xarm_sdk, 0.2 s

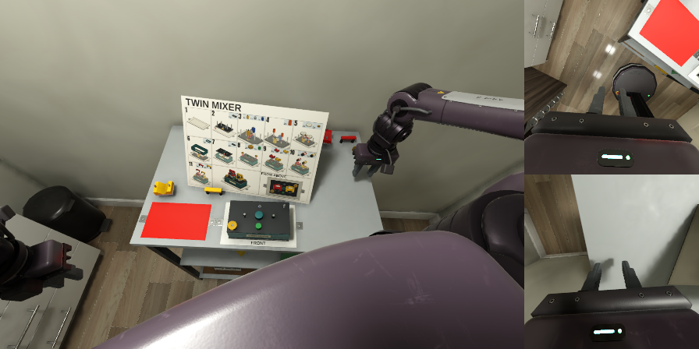R 359 -498 64, 0 0 -100, 45 90 0, 38. L 341 300 192, 0 0 -100, 1 -100 0, 24. Base. Head -24 57. Camera 118 -29 686, 50 -22 -84, -40 -92 0
right.set_servo_cartesian([358.6, -498.3, 64.4, -180.0, -0.2, 153.6])
right.set_gripper_position(293)
left.set_servo_cartesian([341.2, 300.3, 192.2, -179.8, 0.1, 0.5])
left.set_gripper_position(188)
base.move(0.0, 0.0, 0.0)
head.move(-23.8, 56.9)

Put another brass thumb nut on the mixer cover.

right.set_servo_cartesian([388.8, -527.2, 59.4, -180.0, -0.3, 162.6])
left.set_servo_cartesian([341.3, 300.5, 192.1, -179.9, 0.1, 0.5])
